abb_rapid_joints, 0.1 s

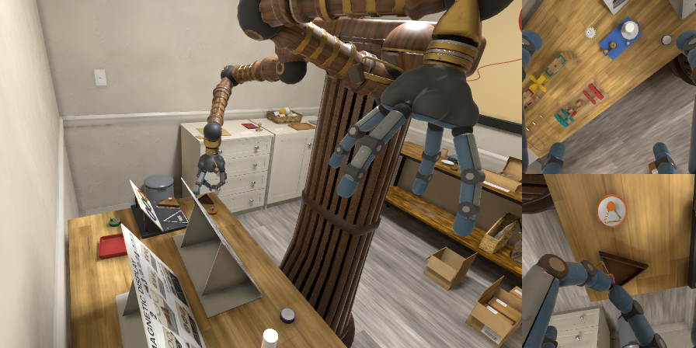R joints 90 81 -135 132 50 -66 116, 352 -401 95, 0 -1 -100, 50 -87 1, 5, tips 0 -11 164, 126 0 172, 0 13 164, -126 0 172. L joints -25 108 73 124 -102 -96 -12, 490 505 582, 21 -1 -98, 0 -100 1, 195, tips 0 110 179, 110 0 179, 0 -110 179, -110 0 179. Torso joints 514. Base. Camera 898 710 772, -54 -72 -43, -82 56 10
T_ROB_R: MoveAbsJ [89.7,81.0,-134.8,132.1,49.5,-65.9,115.5], vmax, fine, tool0;
T_ROB_R: g_MoveTo 4.7;
T_ROB_R: Set_thumb [0.0,-11.0,163.6];
T_ROB_R: Set_index [126.1,0.0,172.0];
T_ROB_R: Set_middle [0.1,13.4,163.6];
T_ROB_R: Set_ring [-126.5,0.1,171.6];
T_ROB_L: MoveAbsJ [-24.8,108.0,73.4,124.4,-102.1,-96.1,-12.1], vmax, fine, tool0;
T_ROB_L: g_MoveTo 195.4;
T_ROB_L: Set_thumb [0.0,109.8,178.8];
T_ROB_L: Set_index [109.9,0.0,178.8];
T_ROB_L: Set_middle [0.0,-109.9,178.8];
T_ROB_L: Set_ring [-109.8,0.0,178.8];
Set_torso [514.1];
Set_base [0.0,0.0,0.0];

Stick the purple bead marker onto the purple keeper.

T_ROB_R: MoveAbsJ [85.5,83.3,-136.2,133.5,49.6,-63.6,107.2], vmax, fine, tool0;
T_ROB_R: g_MoveTo 0.0;
T_ROB_R: Set_thumb [0.0,-7.1,160.6];
T_ROB_R: Set_index [125.9,0.0,172.1];
T_ROB_R: Set_middle [0.1,7.3,159.7];
T_ROB_R: Set_ring [-126.1,0.1,171.8];
Set_base [0.2,0.0,0.0];
